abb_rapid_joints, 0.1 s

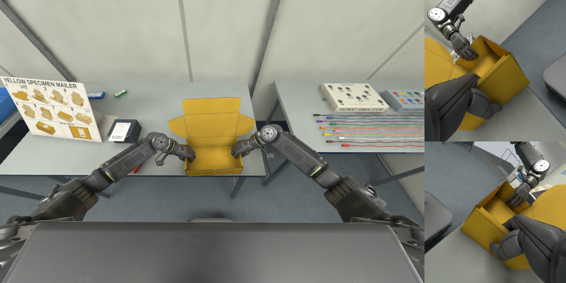R joints 27 37 -46 91 78 -68 -64, 433 -132 820, 0 0 -100, -4 100 0, 3, tips 13 38 101, 15 53 105, 4 54 105, -10 55 101, -23 56 91. L joints 25 39 -50 93 74 -59 -58, 422 120 798, 1 0 -100, -6 100 0, 3, tips 13 -33 103, 17 -48 104, 4 -48 103, -11 -49 101, -24 -48 92. Torso joints 795. Base. Head 0 57. Camera 117 -1 1452, 54 0 -84, 0 -100 0
T_ROB_R: MoveAbsJ [26.8,37.3,-45.9,91.0,77.6,-67.5,-64.3], vmax, fine, tool0;
T_ROB_R: g_MoveTo 3.3;
T_ROB_R: Set_thumb [13.1,37.7,100.9];
T_ROB_R: Set_index [15.4,53.2,105.1];
T_ROB_R: Set_middle [3.7,54.1,105.2];
T_ROB_R: Set_ring [-10.4,55.3,101.4];
T_ROB_R: Set_little [-22.7,55.9,91.4];
T_ROB_L: MoveAbsJ [25.1,38.7,-50.5,92.7,74.4,-58.6,-57.9], vmax, fine, tool0;
T_ROB_L: g_MoveTo 2.9;
T_ROB_L: Set_thumb [12.9,-32.6,103.4];
T_ROB_L: Set_index [17.0,-47.7,104.2];
T_ROB_L: Set_middle [3.6,-48.5,103.2];
T_ROB_L: Set_ring [-10.5,-49.2,100.6];
T_ROB_L: Set_little [-23.7,-48.3,92.2];
Set_torso [794.9];
Set_base [0.0,0.0,0.0];
Set_head [0.3,57.5];

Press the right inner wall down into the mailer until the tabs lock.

T_ROB_R: MoveAbsJ [26.6,36.4,-46.2,88.9,77.2,-66.9,-65.4], vmax, fine, tool0;
T_ROB_R: g_MoveTo 0.0;
T_ROB_R: Set_thumb [18.3,63.1,84.3];
T_ROB_R: Set_index [17.0,30.0,94.7];
T_ROB_R: Set_middle [3.7,41.6,99.7];
T_ROB_R: Set_ring [-9.9,52.6,100.5];
T_ROB_R: Set_little [-22.5,55.1,91.3];
T_ROB_L: MoveAbsJ [24.8,37.8,-50.8,90.0,75.0,-58.2,-59.3], vmax, fine, tool0;
T_ROB_L: g_MoveTo 0.0;
T_ROB_L: Set_thumb [18.8,-69.2,78.6];
T_ROB_L: Set_index [16.6,-26.7,93.4];
T_ROB_L: Set_middle [3.6,-39.9,99.5];
T_ROB_L: Set_ring [-10.3,-47.0,99.9];
T_ROB_L: Set_little [-22.0,-46.0,91.7];
Set_torso [793.5];
Set_base [0.0,0.1,0.0];
